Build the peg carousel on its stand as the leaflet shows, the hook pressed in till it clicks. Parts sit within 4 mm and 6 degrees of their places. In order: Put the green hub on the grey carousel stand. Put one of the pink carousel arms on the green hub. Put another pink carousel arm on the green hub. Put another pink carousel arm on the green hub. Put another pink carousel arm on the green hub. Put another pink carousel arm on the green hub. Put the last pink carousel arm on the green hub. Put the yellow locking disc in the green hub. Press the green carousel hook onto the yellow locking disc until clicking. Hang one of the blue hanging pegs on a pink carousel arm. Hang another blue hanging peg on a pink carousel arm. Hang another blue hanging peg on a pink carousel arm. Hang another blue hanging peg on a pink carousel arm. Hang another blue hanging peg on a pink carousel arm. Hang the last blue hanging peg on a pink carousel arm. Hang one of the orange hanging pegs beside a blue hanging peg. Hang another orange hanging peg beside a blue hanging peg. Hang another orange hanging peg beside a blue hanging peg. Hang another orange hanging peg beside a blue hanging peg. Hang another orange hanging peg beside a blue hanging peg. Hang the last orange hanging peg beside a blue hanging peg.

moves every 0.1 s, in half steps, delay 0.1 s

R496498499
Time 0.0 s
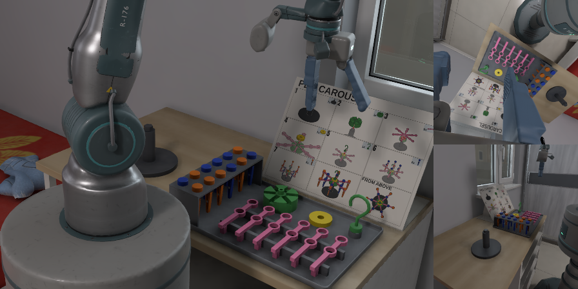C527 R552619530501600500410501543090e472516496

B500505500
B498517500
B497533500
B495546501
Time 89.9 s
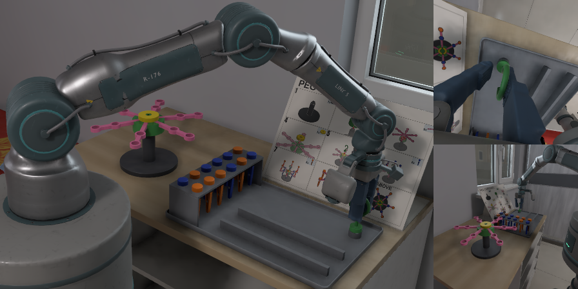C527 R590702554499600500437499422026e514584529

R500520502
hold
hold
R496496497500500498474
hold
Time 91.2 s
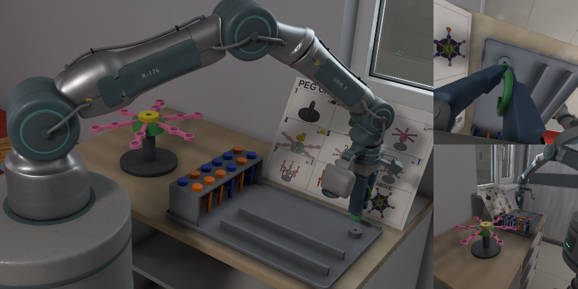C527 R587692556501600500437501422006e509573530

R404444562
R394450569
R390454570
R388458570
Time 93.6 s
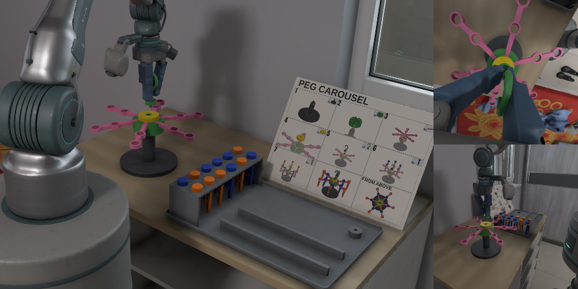C527 R456664641501600499439500421006e438542568

R500506500
hold
hold
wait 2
R503498496
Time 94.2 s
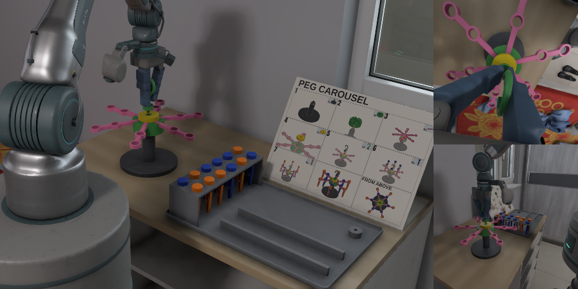C527 R456666642500600500439500421006e439543568

R505498495
hold
hold
hold
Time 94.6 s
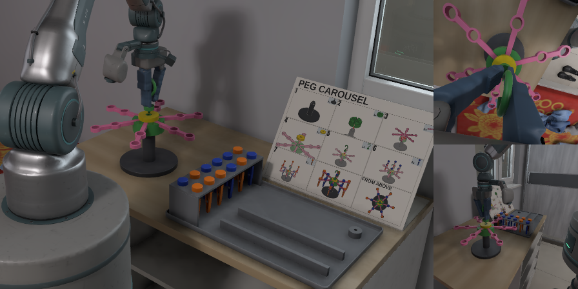C527 R457666642500600500439500421006e439543568

R498498500500502500500
R498500502500508502500
R498502502500508502500
R500504500
R500506498500502500500
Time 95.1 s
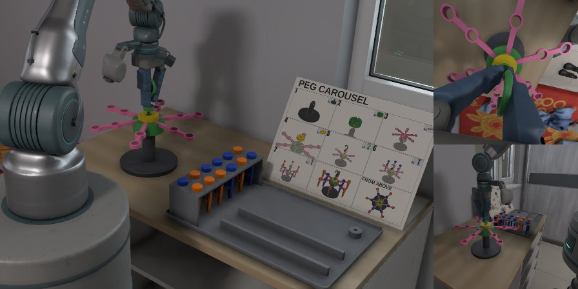C527 R456667642500600499436499423006e439544569

R500506498
R500504498
R498504498
R501506496
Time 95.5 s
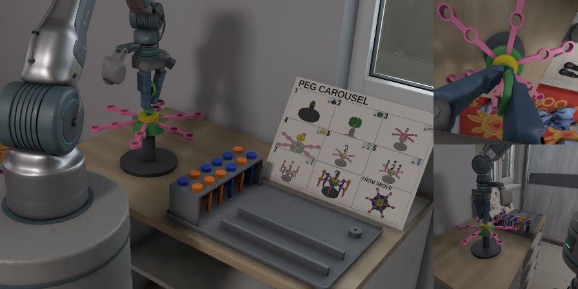C527 R456668642500600499435499424006e439545570

R500506498
R500504498
hold
hold
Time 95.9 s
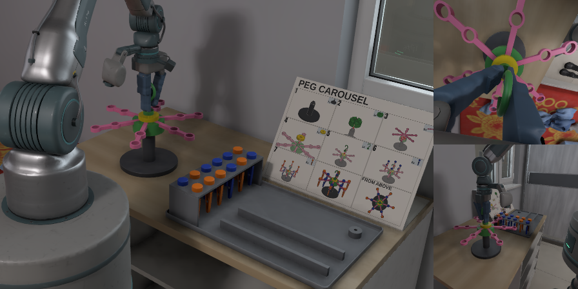C527 R456670642500600499435499424006e439545571

hold
R500500498
R500506498
R501510496
R501514496
R500518498
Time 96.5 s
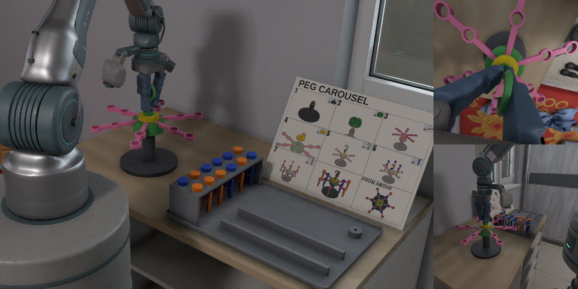C527 R456670642500600500435500424006e439545571

R500522498
hold
hold
R501528496
R501532496
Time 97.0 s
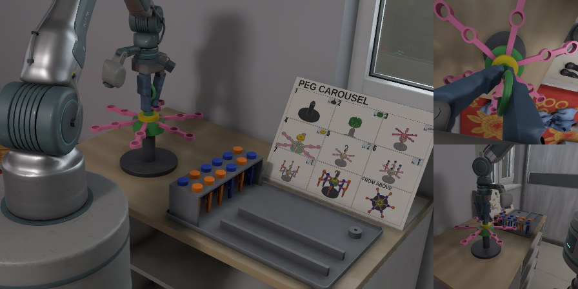C527 R456670642500600500435500424006e440546571

hold
hold
R500530498
hold
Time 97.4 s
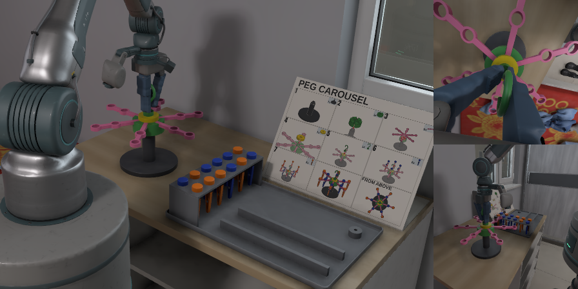C527 R456671642500600500435500424006e440546571

hold
R500522498
R500514498
R500504498
R500496498
R501492496
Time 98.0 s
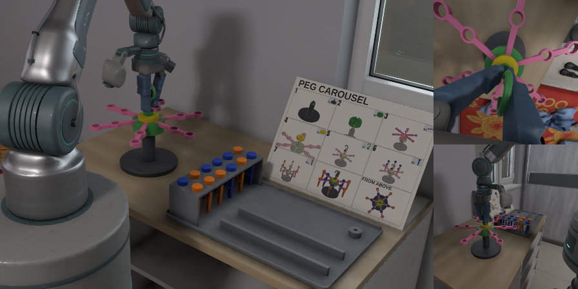C527 R456670643499600499435499424006e440546571

R501488496
R501488496502502500500
hold
hold
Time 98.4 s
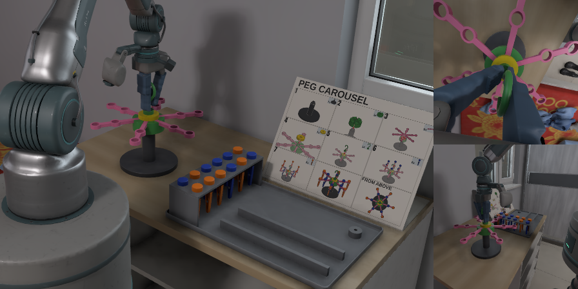C527 R456669642499600500435499424006e440545570

hold
R500500498
R500504498
R500504498
hold
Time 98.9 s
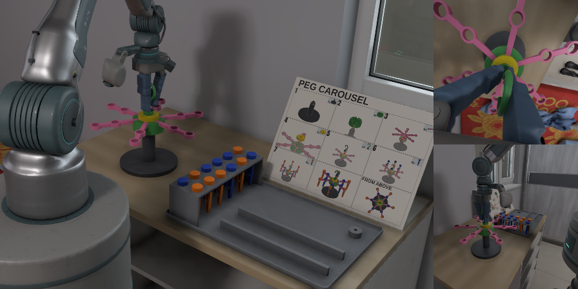C527 R456670642499600499435499424006e440545571

hold
R501498496500500500527
hold
hold
R500498498
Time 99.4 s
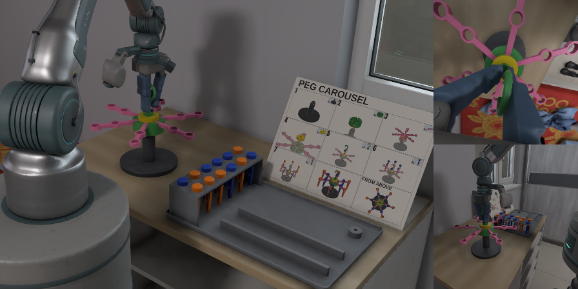C527 R456670642499600500435499424027e440545571

hold
hold
R499482496
R497454495
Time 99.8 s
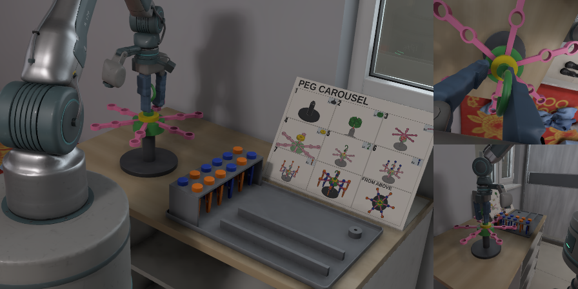C527 R456670642499600499435499424033e439545570

R497426495
R499408496
R501402496
R501402496
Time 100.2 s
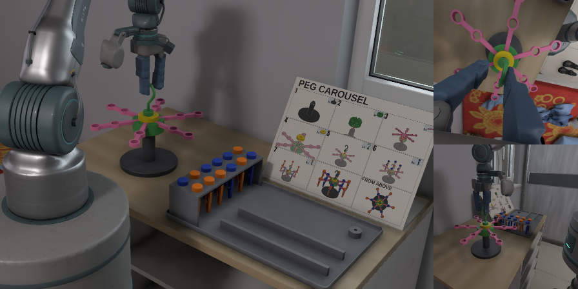C527 R456652642499600500435499424033e437538563

R504422487498496500500
R511454470498492500500
R522488443498484502500
R533512415497474504500
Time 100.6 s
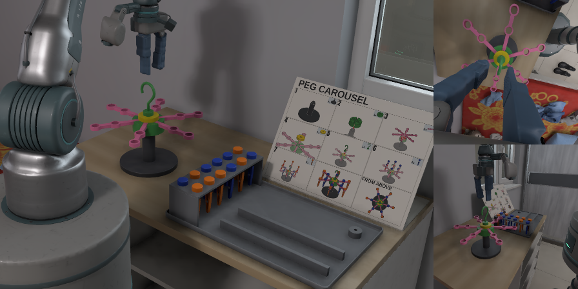C527 R458642636499600499440499420033e437532555

R541526396495468503500
R545536386495464503500
R545544386493462503500
R545548386494462501500
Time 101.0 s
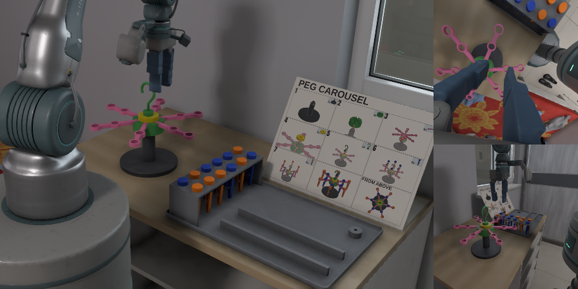C527 R467649613497600495462495408033e441527546

R542552388494462501500
R542554388494462501500
R542560392492460501500
R541564396492460499500
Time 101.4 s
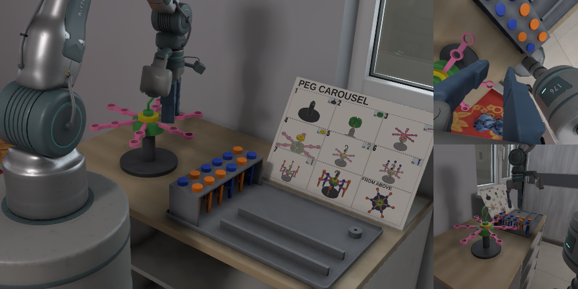C527 R477661590498600491490491401033e446526541

R538568401492462499500
R534572411494466499500
R526568434496474499500
R515558462496486497500
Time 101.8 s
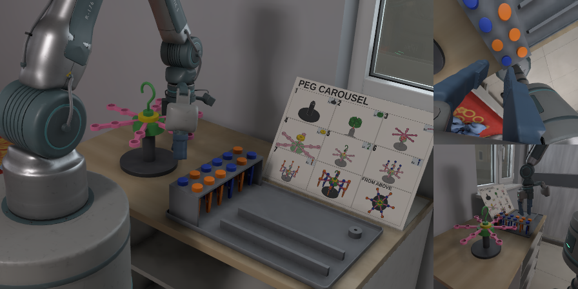C527 R484676572501599487515487402033e455530543

R505538483
R501516494
hold
R498498500
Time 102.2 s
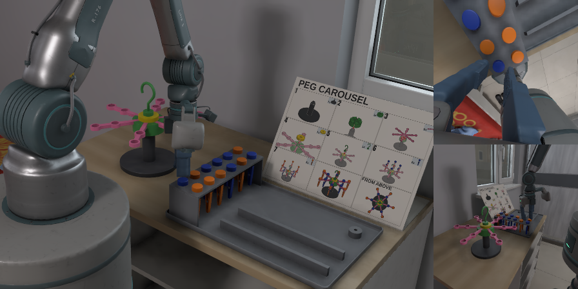C527 R485682570502599486516486402033e458532546

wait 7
R498498500
hold
hold
hold
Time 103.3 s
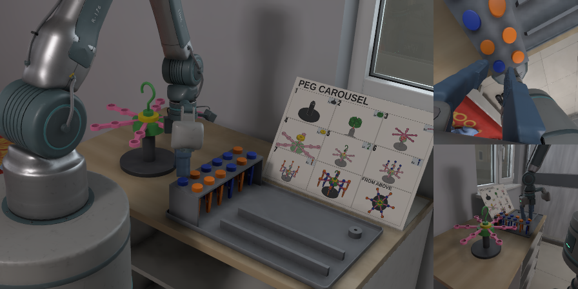C527 R485682570502599486516486402033e458533546

R497512495
R495526491
R497532495
R498528500
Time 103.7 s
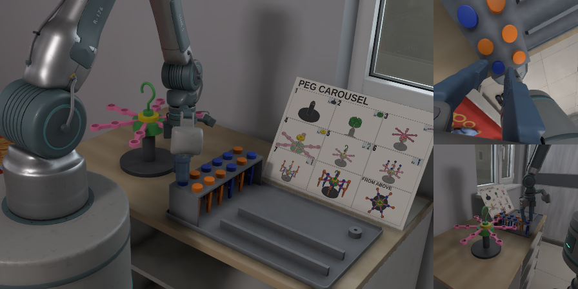C527 R485687569502599486516486402033e460535549

R498518500
hold
hold
hold
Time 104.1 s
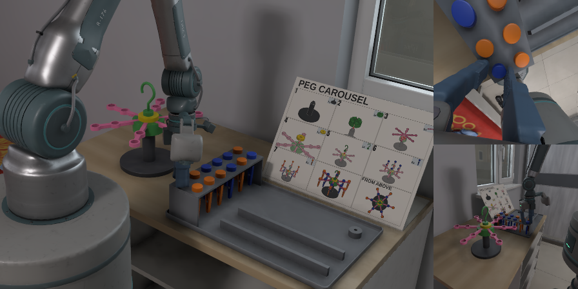C527 R485689570502599486516486402033e462537550

R498500500500500500490
hold
hold
hold
R500480498
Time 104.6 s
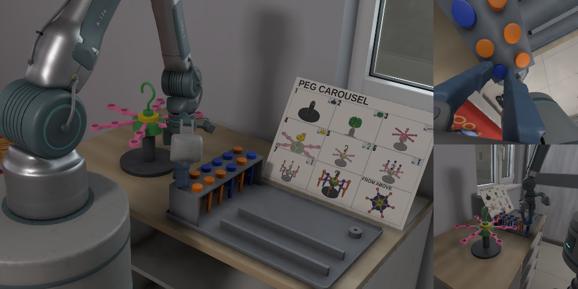C527 R485689570502599486516486402025e462537550

R500450498
R498420498
R496400497
R498392500
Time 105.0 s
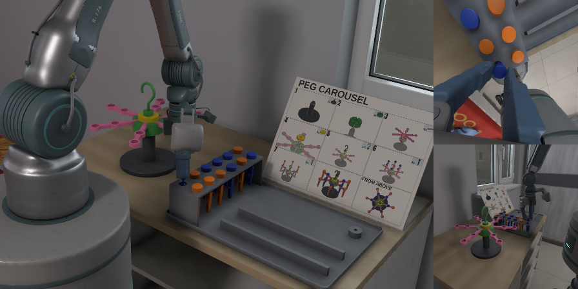C527 R485677570503599487516486402025e454528540

R498390500
R491404515
R477424541
R461444572
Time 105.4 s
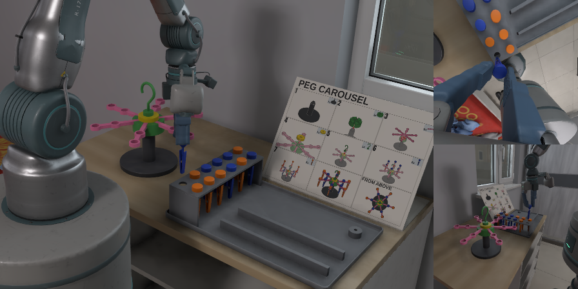C527 R484656571503599487516486402025e444521529

R445452602498500500500
R435456616
R429460624
R429466624500500502500
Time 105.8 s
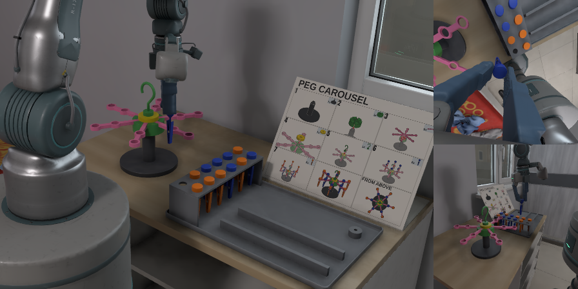C527 R472646593503599485516485402025e439523537

R431472626
R431478626500500502500
R429482628500500500500
R429490628500500500500
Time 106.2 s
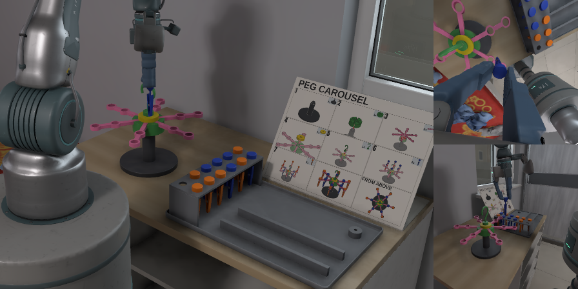C527 R457641620503599484516483403025e435530553

R431500628
R436516621
R442536608
R456552577
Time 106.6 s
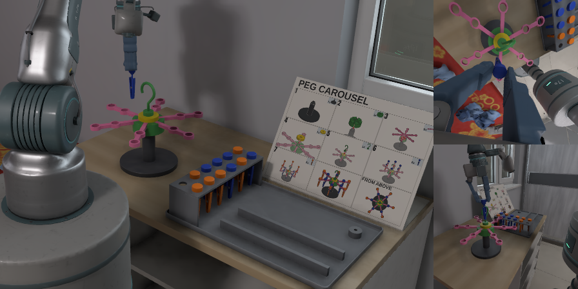C527 R442642646503598483516483403025e430544571

R479558539502500500500
R496546509
R502522498
hold
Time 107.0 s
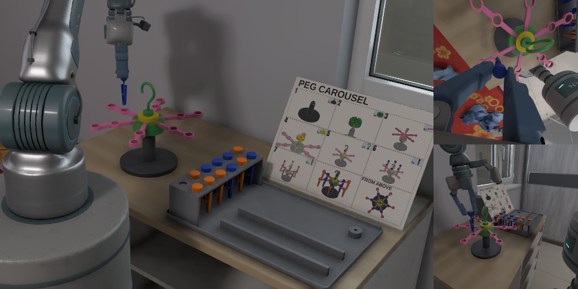C527 R438652654503598483516483403025e429551577

hold
hold
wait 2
R503498494
hold
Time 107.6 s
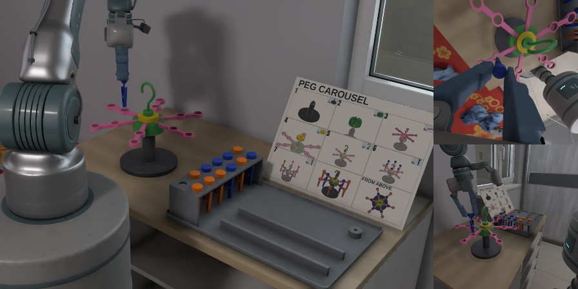C527 R438653654503599484516483403025e429551577

hold
hold
R500510498502500500500
R498526500504498499500
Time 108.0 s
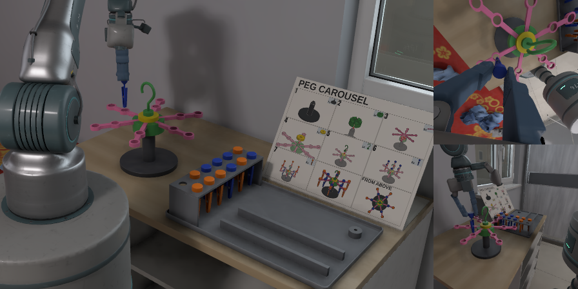C527 R438653654503599484516484403025e429551577

R498544498
R499552496
R501548496
R501538496
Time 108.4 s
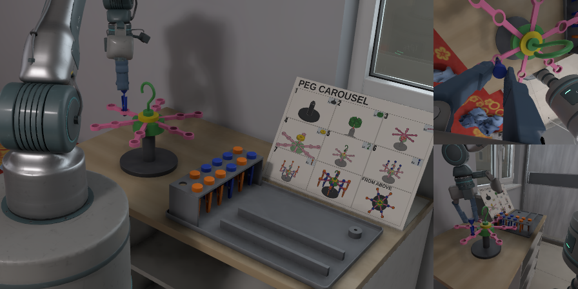C527 R438663654504599485517485403025e429554580

R501520496
hold
hold
hold
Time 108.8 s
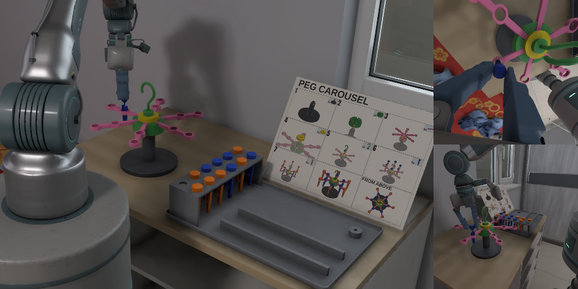C527 R438667654504599485517485403025e429555581

hold
R500518498
R500538498
R500544498
R500534498
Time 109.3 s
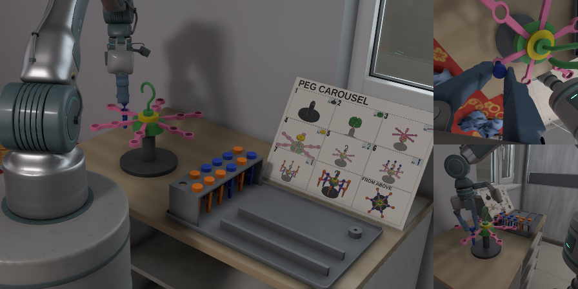C527 R438672654504599485517485403025e429558583

R501518496
hold
hold
hold
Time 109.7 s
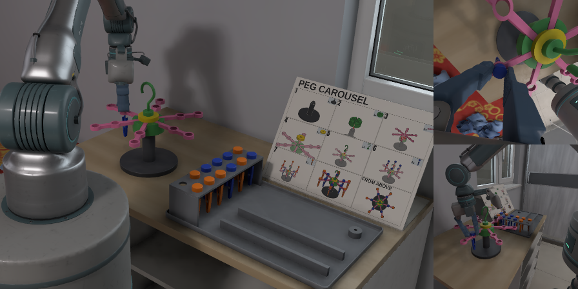C527 R438676654504599485517485403025e429560584

R500498498500500500508
hold
hold
hold
R501492496
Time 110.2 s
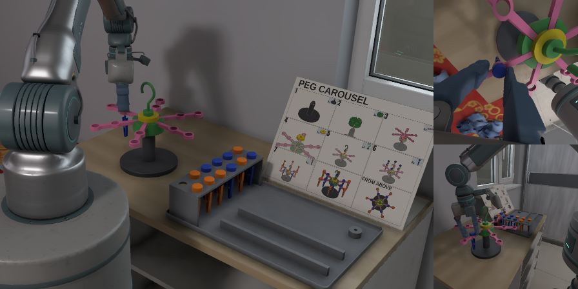C527 R438676654504599485517485403033e429560584

R501466494
R503438494
R505412493502502500500
R512400490500506500500
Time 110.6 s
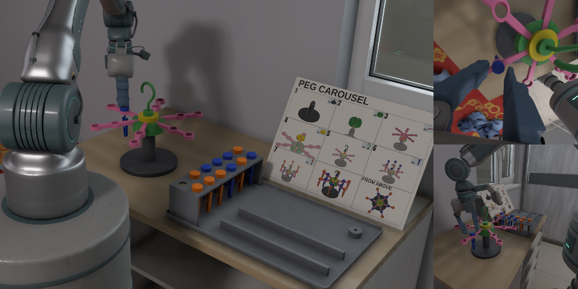C527 R438668654504599485517485403033e429554580

R534388482500510500500
R560386470500510502500
R590406453500512502500
R608434442500512500500
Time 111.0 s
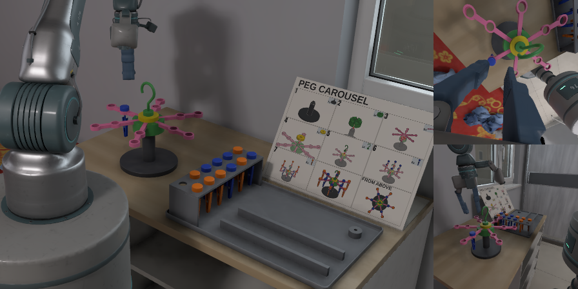C527 R447645649502599486511486402033e434543570

R621468436500512500500
R625492435500512500500
R626514433498512500500
R623528434498510500500
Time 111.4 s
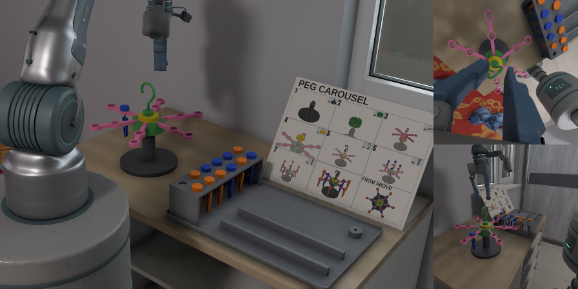C527 R473640636500599486501486401033e445539562

R621540436500510500500
R619550436500512498500
R616556439500512498500
R612564443500512498500
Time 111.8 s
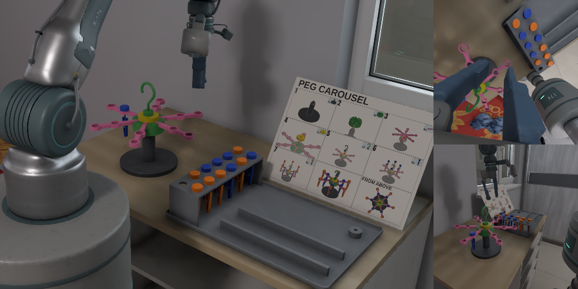C527 R499649623499599486493486401033e459542559

R607574444500512498500
R601582447500512498500
R590588451500510500500
R576592459500508498500
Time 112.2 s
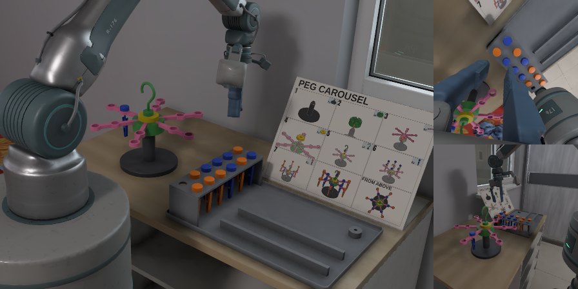C527 R521665612497599487485486402033e474551559

R549582474500506498500
R522564488
R505534497
hold
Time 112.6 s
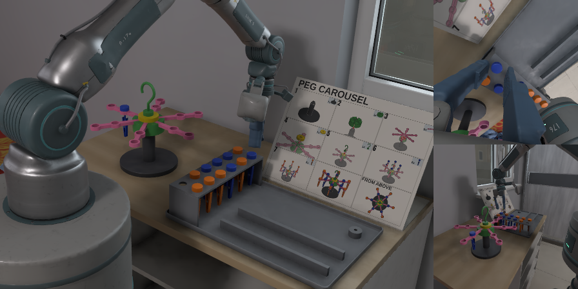C527 R531682607496599486481486403033e481560561

hold
hold
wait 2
R496498499
R494498501
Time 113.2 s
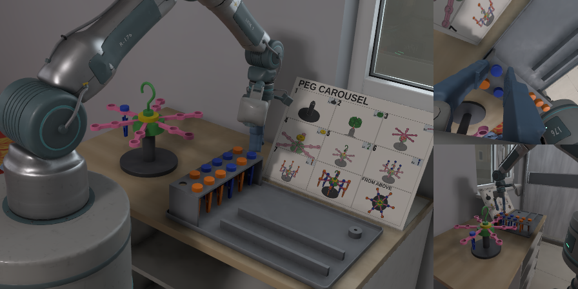C527 R531682607497599487481486403033e481560561

hold
hold
hold
R496510497
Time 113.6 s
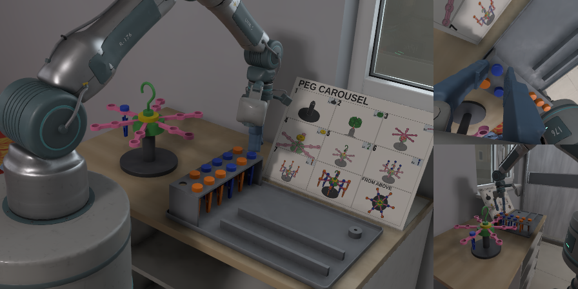C527 R531682608497599487481486403033e481560561

R494524497
R494532499
R498526502
R498514502
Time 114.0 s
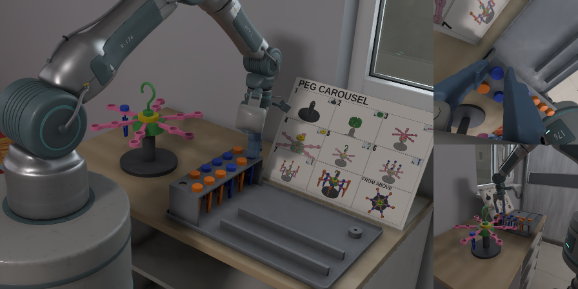C527 R530688608497599486481486403033e482563563

hold
hold
R498498500500500500491
hold
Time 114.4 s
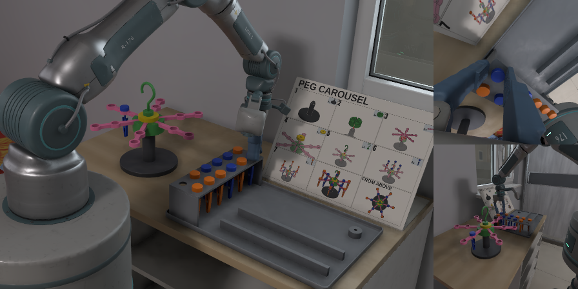C527 R530689608497599487481486403031e482563563

hold
hold
R496492499
R498466500
R498434500
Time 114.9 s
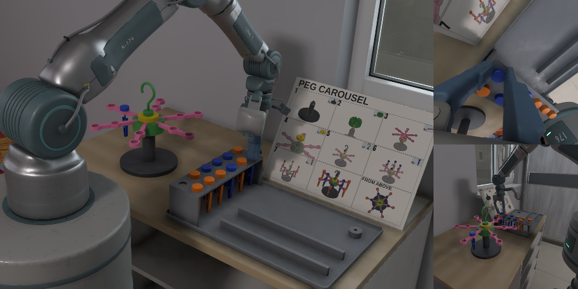C527 R530688608497599487481486403025e482562562

R498406498
R496394497
R498390500
R494394501
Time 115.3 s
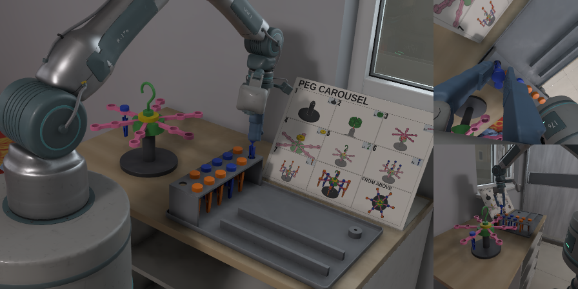C527 R530669608497599487481487403025e477552557

R477414506498500500500
R451438514
R419454524
R395460532498498500500
